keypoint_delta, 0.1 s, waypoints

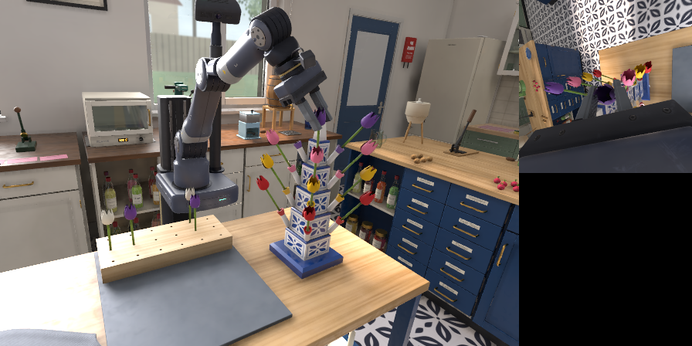R 147 115 696, 58 82 -1, -66 46 -59, 29. Base. Camera 553, 2 34 94, 100 -5 0

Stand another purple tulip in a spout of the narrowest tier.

R504503499494505503500501508 B500500500
